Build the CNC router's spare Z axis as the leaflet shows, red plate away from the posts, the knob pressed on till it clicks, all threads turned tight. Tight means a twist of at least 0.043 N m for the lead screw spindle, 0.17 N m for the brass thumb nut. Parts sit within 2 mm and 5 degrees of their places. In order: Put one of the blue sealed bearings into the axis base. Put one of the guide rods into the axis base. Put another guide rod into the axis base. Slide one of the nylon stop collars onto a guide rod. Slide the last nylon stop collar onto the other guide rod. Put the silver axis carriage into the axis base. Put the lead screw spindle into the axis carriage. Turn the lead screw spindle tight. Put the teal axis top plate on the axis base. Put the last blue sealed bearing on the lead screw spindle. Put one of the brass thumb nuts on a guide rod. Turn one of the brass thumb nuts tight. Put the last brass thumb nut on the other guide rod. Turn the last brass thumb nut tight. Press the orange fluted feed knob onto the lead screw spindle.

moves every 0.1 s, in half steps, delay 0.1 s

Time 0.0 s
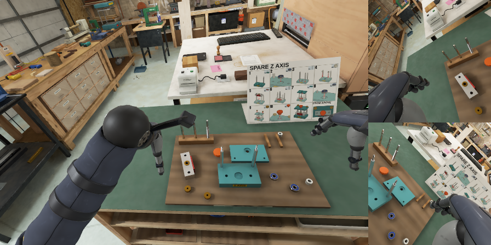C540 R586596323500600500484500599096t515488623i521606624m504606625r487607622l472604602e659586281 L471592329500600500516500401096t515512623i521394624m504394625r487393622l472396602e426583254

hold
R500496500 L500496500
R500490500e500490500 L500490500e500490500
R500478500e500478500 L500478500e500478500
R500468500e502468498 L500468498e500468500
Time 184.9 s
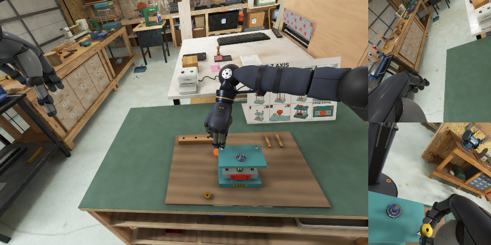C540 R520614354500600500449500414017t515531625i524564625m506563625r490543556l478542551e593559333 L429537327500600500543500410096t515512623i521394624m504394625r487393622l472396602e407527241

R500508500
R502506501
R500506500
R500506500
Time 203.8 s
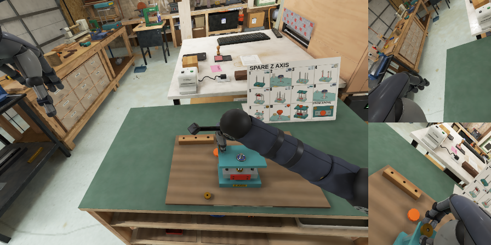C540 R520619353499600500520500598017t515530624i524563625m506563625r490543556l478542551e582599295 L429537326500600500543500410096t515512623i521394624m504394625r487393622l472396602e407527241

R500498500501514498500
hold
hold
hold
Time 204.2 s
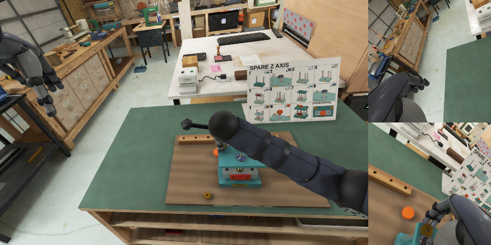C540 R520619353500600500531500595017t515530624i524563625m506563625r490543556l478542551e580599295 L429537326500600500543500410096t515512623i521394624m504394625r487393622l472396602e407527241

hold
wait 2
R500496500500488500500t500505499i499497500m500498500
R500496500500472500500t499500500i500499500m500499500
R502496501500452500500t500498500i500501500m500501500
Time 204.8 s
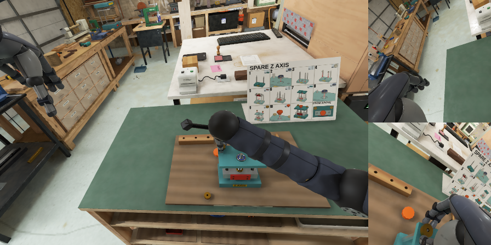C540 R520619353500600500524500597018t515530624i524563626m506563625r490543556l478542551e583599295 L429537326500600500543500410096t515512623i521394624m504394625r487393622l472396602e407527241

R502494501498434499500t500498500i500503500m500503500e569488520
R503494499498416499500t500497500i500504500m500504500
R501496498499402502500t500496500i500506500m500505500r500499502l500499501
R503500499499396502500m500504500r501496504l501497503
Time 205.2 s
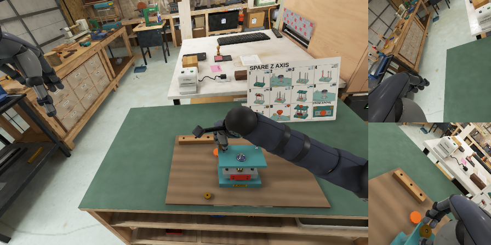C540 R520618353501600500471501596025t515526624i524566626m506566625r490543556l478542551e599594300 L429537326500600500543500410096t515512623i521394624m504394625r487393622l472396602e407527241

R502500501499396502500m500503500r500499505l500498504
R502500501497396501500r500499503l501498506
R501500503497396501500r500501505
R501498503497398501500l501500504
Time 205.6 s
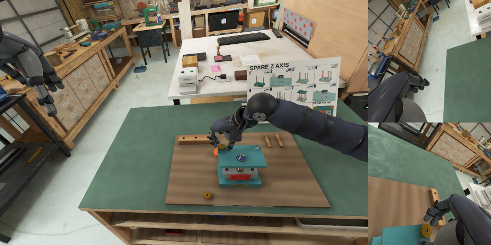C540 R520618353502600500412501548031t515524624i524570626m506570625r490541561l478539556e612583310 L430537326500600500543500410096t515512623i521394624m504394625r487393622l472396602e407527241

R499498502497398501500
R499500502497396501500r500500502l500500502
R500500500497396503500
R500500500497396501500
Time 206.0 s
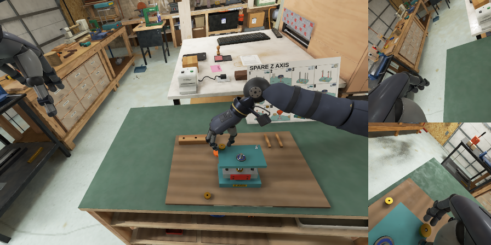C540 R520618354501600500404501474032t515523624i524570626m506570625r490541565l479539559e605575321 L430537326500600500543500410096t515512623i521394624m504394625r487393622l472396602e407527241

R498502499497396501500r500499501
R498502499498396499500
R498502499500398500500
R498502499500414500500
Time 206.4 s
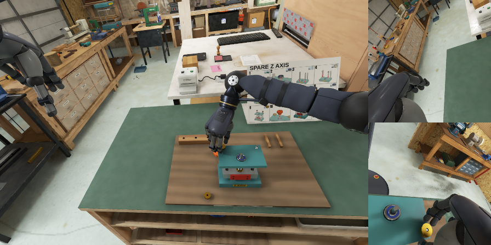C540 R520618354500600500449500414032t515523624i524570626m506570625r490540566l478539560e587569328 L429537327500600500543500410096t515512623i521394624m504394625r487393622l472396602e407527241

R500502500499436497500
R503500499499464497500
hold
R502500501
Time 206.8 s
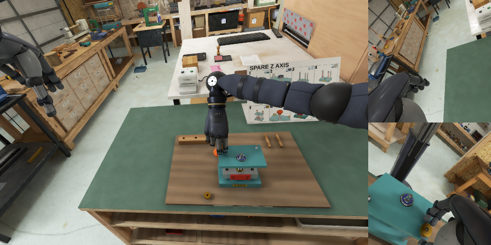C540 R520619354500600499487499401032t515523624i524570626m506570625r490540566l478539560e579565330 L429537326500600500543500410096t515512623i521394624m504394625r487393622l472396602e407527241

hold
hold
hold
hold
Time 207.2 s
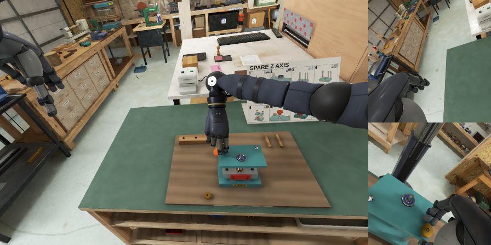C540 R520619354500600499486499401032t515523624i524570626m506570625r490540566l478539560e578565330 L430537326500600500543500410096t515512623i521394624m504394625r487393622l472396602e407527241

R501502498
R501502498
hold
hold
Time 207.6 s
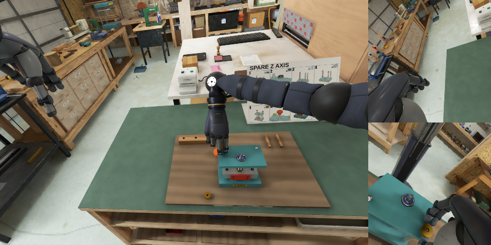C540 R520619354500600499486499401032t515523624i524570626m506570625r490540566l478539560e579565330 L430537326500600500543500410096t515512623i521394624m504394625r487393622l472396602e407527241

hold
R500498500502498501500t500505500i500494500m501495500
R501498498
Rt500505500i500494500m500495500
Rt500504500i500494500m500495500
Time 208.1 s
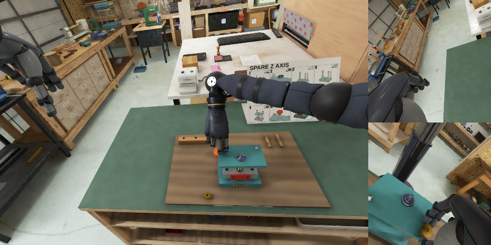C540 R520619354500600500487500401022t515528624i524564626m507565625r490540566l478539560e579565330 L429537326500600500543500410096t515512623i521394624m504394625r487393622l472396602e407527241

Rt500504500i500494500m500495500
R500500500500504500500t500499500i500498500m500497500
R500500500500522500500t500504499i499497499m500498499
R502500501500544500500t501509497i499495498m499497498r500500497l501501498
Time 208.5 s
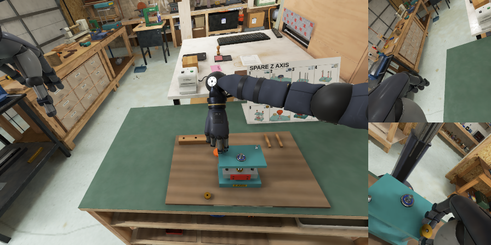C540 R520619353500600500480500402020t515528625i524562626m507563626r490540566l478539560e581566330 L429537326500600500543500410096t515512623i521394624m504394625r487393622l472396602e407527241

R502502501500570500500t501513497i499494498m499496498
R502500501502590501500m500495498r500500497l501500497
R502500501501602503500i498493498m500494498r500500497l501500497
R502500501499608502500t502511497r500500497
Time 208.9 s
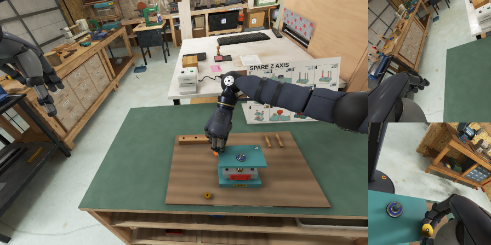C540 R520619354500600501427501432017t514530624i524562626m506563625r490540562l479539557e596573324 L430537327500600500543500410096t515512623i521394624m504394625r487393622l472396602e407527241

R500500500500612500500t503511497r500500497l500500498
R501502498500612500500r500500497l500500498
R501500498501610503500e554536447
R501500498501608503500r500501497l500501498e523550438
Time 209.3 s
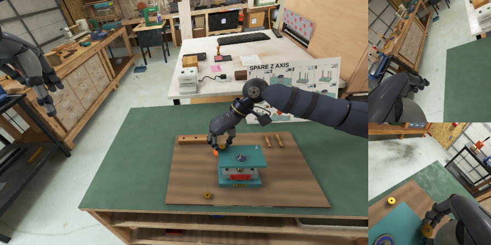C540 R520619353501600500400501508017t514530624i524562626m506563625r490540559l479540554e611580314 L429537326500600500543500410096t515512623i521394624m504394625r487393622l472396602e407528241

R501500498502608501500
R501502498500610500500e468558440
R498502499500612500500r499501499l500501498
R498500499501614498500
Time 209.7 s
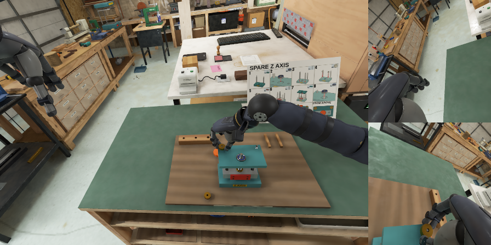C540 R520619353499600500437500578017t515530624i524562626m506563625r490541557l479541552e606592301 L429537326500600500543500410096t515512623i521394624m504394625r487393622l472396602e407527241

R498500499501612498500
R498500499501608498500r500502499e397530469
R499500497501592498500e413512489
R499500497501572496500
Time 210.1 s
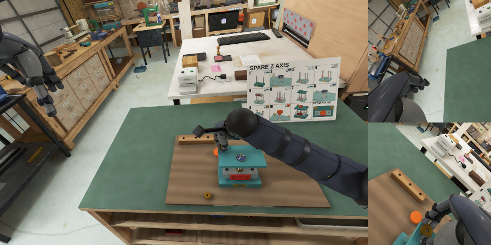C540 R520619353498600500509500600017t515530624i524562626m506562625r490543556l478541551e587599295 L429537326500600500543500410096t515512623i521394624m504394625r487393622l472396602e407527241

R499500497499542496500
R501500498499516497500
R501500498
hold
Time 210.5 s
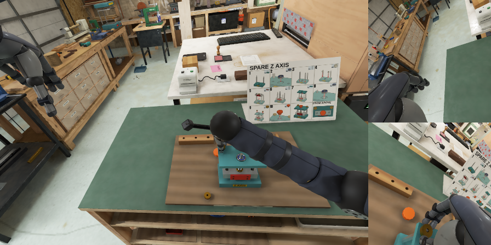C540 R520619353499600501528499596017t515530624i524562626m506562625r490543556l478541551e581599294 L429537327500600500543500410096t515512623i521394624m504394625r487393622l472396602e407527241

Rt502509498i499494498m500496498
R501500498500488500500t501503499i500498499m500498499
R501498498500472500500t500499500i500501500m500501500
R500496500500448500500t500498500i500502500m500502500
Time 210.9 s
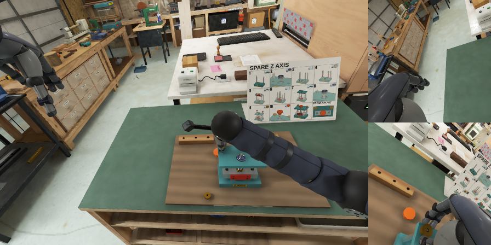C540 R520619353500600501518499598019t516529624i524563626m506563625r490543556l478541551e584599294 L429537327500600500543500410096t515512623i521394624m504394625r487393622l472396602e407528241

R500496500500426500500t499497500i499503500m500503500e575486522
R500496500500406500500t499496500i500504500m500504500
R503496499498392499500t500494500i500507500m500506500r500499502l501498502
R502498501498386499500t500497500i500505500r500498506l500498505
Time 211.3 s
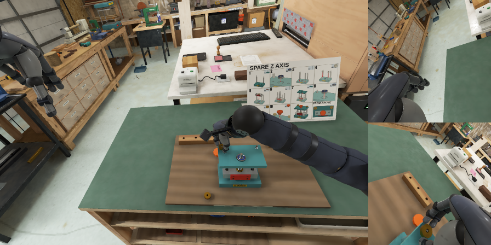C540 R520618353501600500454500589028t515525624i524568626m506568626r490543556l478541551e602594300 L429537326500600500543500410096t515512623i521394624m504394625r487393622l472396602e407528241

R501498503499384502500r500498504l500499504
R501498503499388502500r500497504l500501504
R501498503499392502500r500499505l501500504
R501498503497394501500l501499504
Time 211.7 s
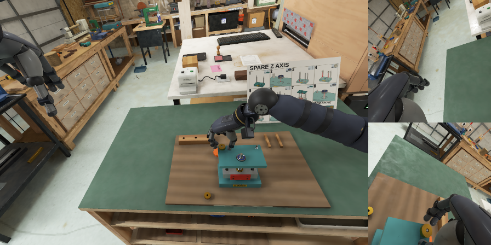C540 R520618353501600501403501525033t515523624i524571626m506571626r490539562l478540557e612582312 L430537326500600500543500410096t515512623i521394624m504394625r487393622l472396602e407528241

R499498502497394501500
R499498502499392502500i500499500r500501502
R497500501497388501500
R497502501498384499500
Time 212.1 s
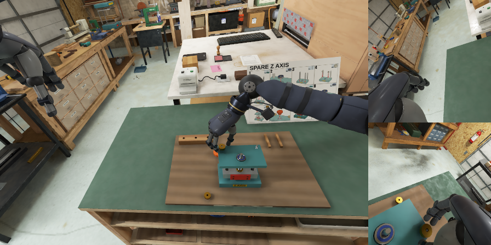C540 R520618354500600501415501447032t515523624i524570626m506571626r490540566l479539559e602574323 L430537326500600500543500410096t515512623i521394624m504394625r487393622l472396602e407528241

R498502499498382499500
R498502499498394499500
R498500499501416498500
R500500500501444498500
